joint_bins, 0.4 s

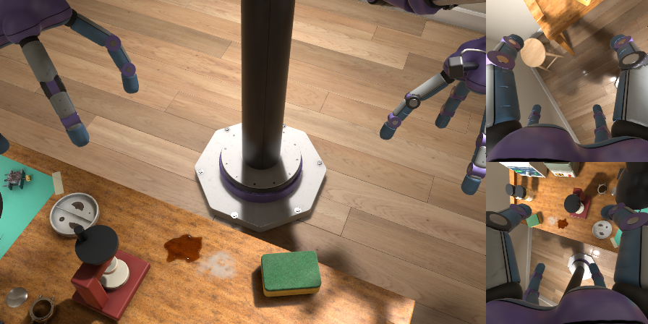R joints 23 81 105 -124 105 -29, 567 -521 302, 44 14 -89, -87 -17 -46, 169, tips 0 -96 179, 93 0 179, 0 93 179, -93 0 179. L joints 45 -17 83 56 -139 124, 727 38 174, 30 -32 -90, -54 -84 12, 195, tips 0 110 179, 110 0 179, 0 -110 179, -110 0 179. Camera 1068 -437 808, -55 19 -82, 32 95 0

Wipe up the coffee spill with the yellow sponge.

125 108 105 175 77 129 223 128 124 127 137 128 126 128 137 126 119 128 126 128 128 128 128 128 128 255 128 128 128 128 128 128 128 128 128 128 128 128
